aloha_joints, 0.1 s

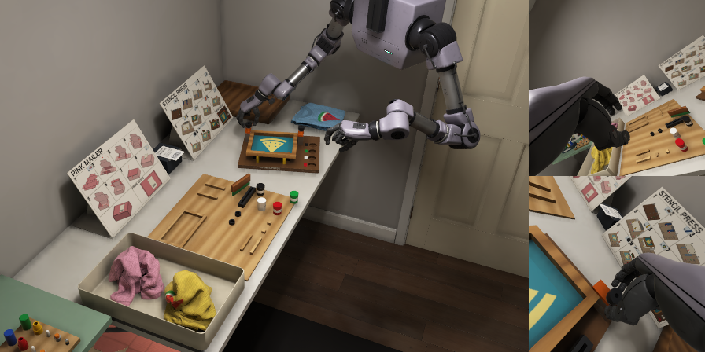R joints -30 36 87 3 -27 50, 289 -537 97, -1 -1 -100, 90 -44 0, 36, tips 15 21 124, 23 73 125, 5 73 126, -11 40 66, -27 38 60. L joints -9 30 136 64 -57 -25, 433 181 411, 34 -41 -84, -54 65 -54, 40, tips 15 -19 124, 23 -74 126, 5 -74 125, -11 -40 66, -27 -38 59. Torso joints 763. Base. Camera 1602 1328 1450, -49 -65 -59, -80 60 1
[-0.149, 0.531, 2.380, 1.113, -0.990, -0.444, 0.42, 0.015, -0.019, 0.124, 0.023, -0.074, 0.126, 0.005, -0.074, 0.125, -0.011, -0.040, 0.066, -0.027, -0.038, 0.059, -0.528, 0.626, 1.526, 0.061, -0.477, 0.867, 0.38, 0.015, 0.021, 0.124, 0.023, 0.073, 0.125, 0.005, 0.073, 0.126, -0.011, 0.040, 0.066, -0.027, 0.038, 0.060, 0.763, 0.000, 0.000, 0.000]

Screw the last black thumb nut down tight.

[-0.149, 0.530, 2.380, 1.110, -0.991, -0.444, 0.42, 0.015, -0.020, 0.124, 0.023, -0.074, 0.126, 0.005, -0.074, 0.125, -0.012, -0.040, 0.066, -0.027, -0.038, 0.059, -0.544, 0.707, 1.532, 0.478, -0.366, 0.344, 0.38, 0.015, 0.021, 0.124, 0.023, 0.073, 0.125, 0.005, 0.073, 0.126, -0.012, 0.040, 0.065, -0.027, 0.038, 0.059, 0.763, 0.000, 0.000, 0.000]
